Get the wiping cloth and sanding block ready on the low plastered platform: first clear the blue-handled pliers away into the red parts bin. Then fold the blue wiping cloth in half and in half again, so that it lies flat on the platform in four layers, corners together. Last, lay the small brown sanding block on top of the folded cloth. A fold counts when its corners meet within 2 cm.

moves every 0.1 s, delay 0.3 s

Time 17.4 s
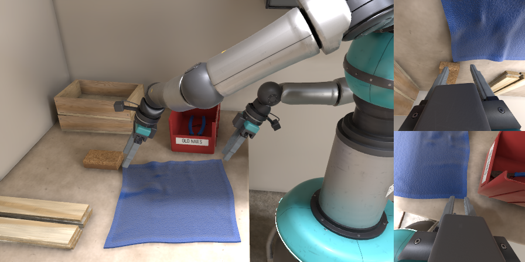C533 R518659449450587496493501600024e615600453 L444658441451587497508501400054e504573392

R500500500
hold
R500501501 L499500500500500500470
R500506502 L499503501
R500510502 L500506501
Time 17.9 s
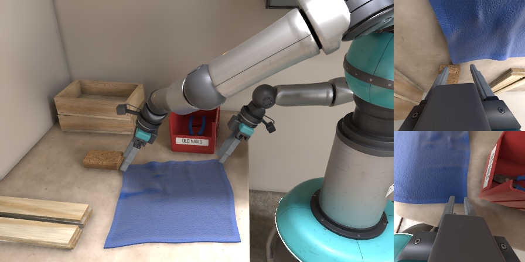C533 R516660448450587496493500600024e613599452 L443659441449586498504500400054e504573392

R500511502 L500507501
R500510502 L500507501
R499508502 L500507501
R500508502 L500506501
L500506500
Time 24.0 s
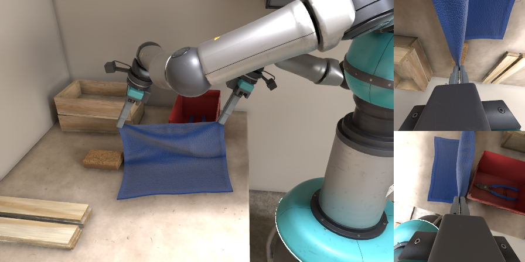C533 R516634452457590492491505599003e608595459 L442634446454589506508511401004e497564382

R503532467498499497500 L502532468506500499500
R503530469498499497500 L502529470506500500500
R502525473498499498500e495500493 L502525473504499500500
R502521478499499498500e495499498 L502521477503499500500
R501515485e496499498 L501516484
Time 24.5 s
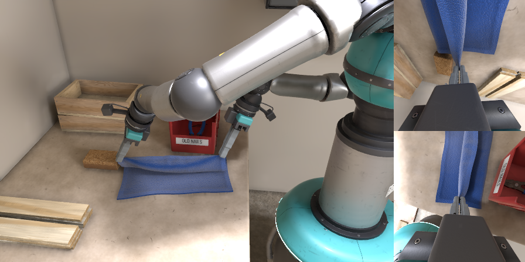C533 R517652435463592487488509599003e607598449 L443652429454587517508523403004e500567367

R501510488e498499499 L501511488
R501506493e499499502 L501507493
R501504496e499499503 L500504496
R500502498499500500500e499499502 L500502499
hold
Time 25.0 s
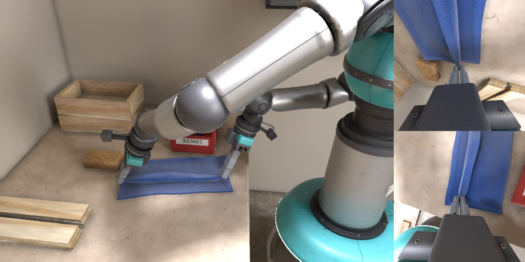C533 R518660426464592487488510599003e605597448 L443660420454587519509525404004e502569363

hold
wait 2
R501500499 L500500496
R501500498 L501500493
R500500497 L501500491
R500500497500500500530 L501500492500500500530
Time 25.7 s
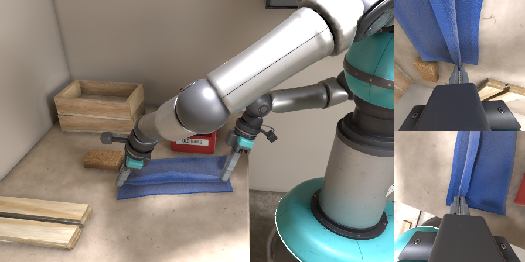C533 R518661426464592486488510599003e605597449 L444661420454587519509525404004e502569362

L500499495
hold
hold
hold
hold
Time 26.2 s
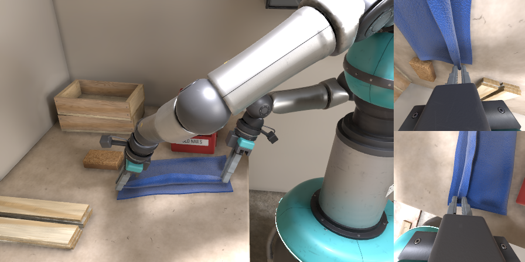C533 R518661425464592486488510599020e605597448 L444660416454587519509525404018e502567360

R500500499 L500500499
R500499496499500500500 L500499496
R501498491497500500500e499499504 L501498492498500500500
R502497485494499500500 L502496487497499500500
R502495483492499500500 L503494483497498499500
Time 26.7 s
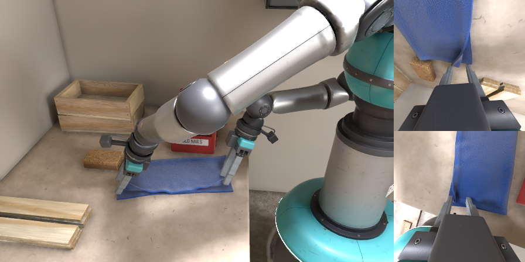C533 R518661424464592485488511599033e605597448 L444660415454587519509525404034e502567359

R503491484493502499500 L505490485498495498500
R505489491495505499500 L507486491499492498500
R507487500498509498500 L510482498501488497500
R509486509500512496500 L513481503503484496500
R510488516501513496500 L519484508504482495500
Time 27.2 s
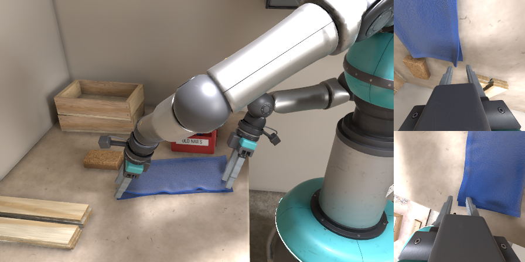C533 R519657417465590476490521597033e606598448 L446657409455588513515521403034e501562354

R513493522502513496500 L526490512504482495500
R515498527502513496500 L532496514503483495500
R516502532501513496500 L537501515503483496500
R517503533501513496500 L539503517504482496500e502511509
R518503533502513496500 L539503517504482495500
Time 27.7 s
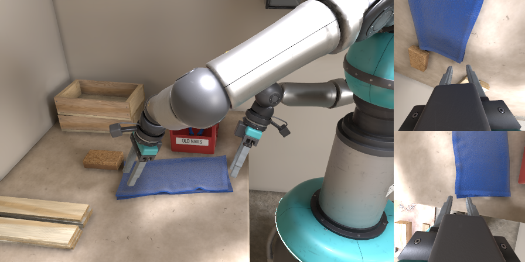C533 R525652425466593485513521597033e612600449 L456649412459591505545525414034e501561354

R517503533502513496500 L539502517504482495500
R517503533502513496500 L540503516504482496500
R517503532502512496500 L538503516504483496500
R518503532502512496500 L538503517504483495500
R518503533502513496500 L540503517504482495500
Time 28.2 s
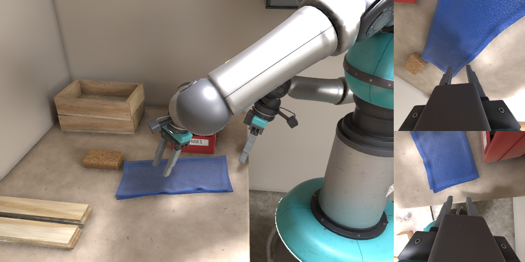C533 R536653445471596497541515590033e620601453 L480650423467594499575526439034e503569360

R517503533502513496500 L539503516504482496500
R516503531501513496500 L538504516504482496500
R514502527501513496500 L535505514504482496507
R511502522502513495500 L532507510504483495500
R508502517502513496500 L528510506504483495511
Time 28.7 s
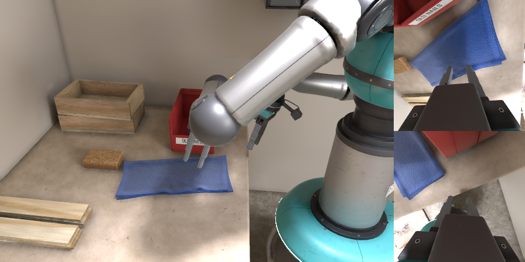C533 R544655461478597505561510579033e625601457 L500651431475597497592523467034e509580367

R505501512502512496500 L524511504504483496500
R505502509502511496500 L522510502504484497500
R503501506501509498500 L516508501503489497500
R502500503501506499500 L510505502502493498500
R501500502 L504502501501496499500
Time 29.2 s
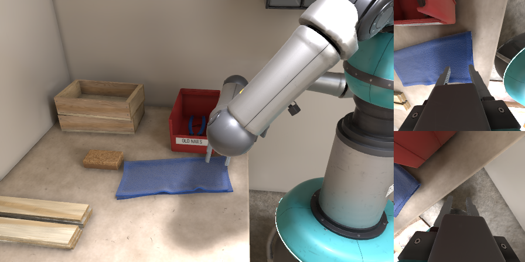C533 R549656471488598512578502562033e624601457 L516656435483599497599517500046e517588370

L501500500500499500503
R500500500500500499500 L500500500
R500500500
hold
hold
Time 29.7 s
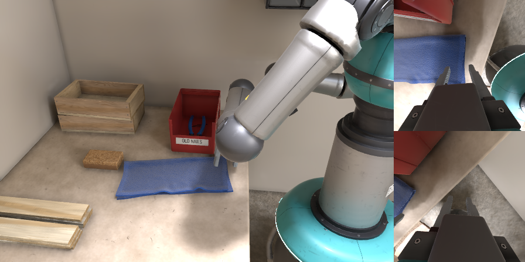C533 R550656473491599514583500556033e623601456 L520658436486599498598514510049e519589370

L500503500500500500485
L500507499
L500510498
L499509498
L499509499
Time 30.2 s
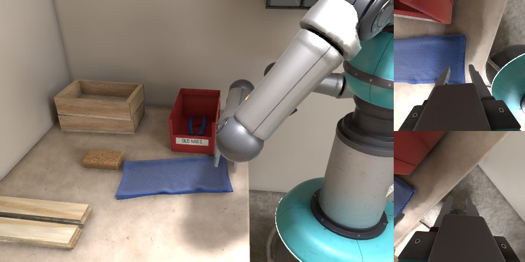C533 R550656473491599514583499556033e623601456 L520659436486599498598514510038e519589370

L499509499
L500507500
L500505500
L500504500
L500503500
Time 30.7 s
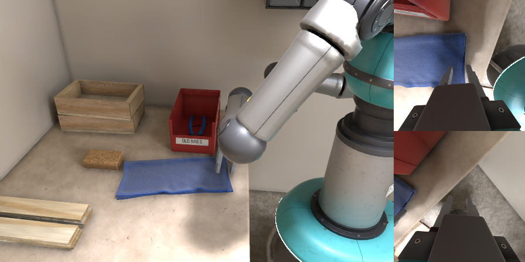C533 R550656473491599514583499556033e623601456 L519664435486599498598515510034e520590370

L500503500
L500503500
L501503500
hold
hold
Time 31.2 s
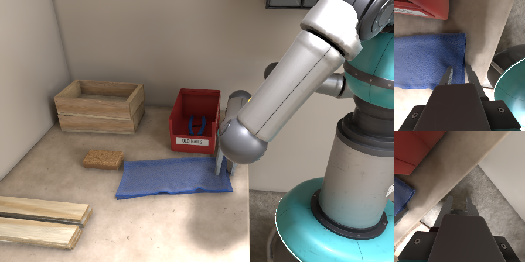C533 R550656473491599514583499556033e623601456 L519666435486599498598515510034e521591370

L500502500501500499490
hold
L500502500500500500500
L502503499500500500497
hold
hold
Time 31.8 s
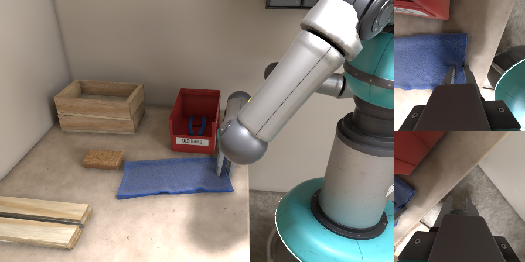C533 R550656473491599514583499556033e623601456 L519666435486599499598514510024e521591370

L502503499499500499490
hold
L504504500500500498497
hold
L504503499500501499494
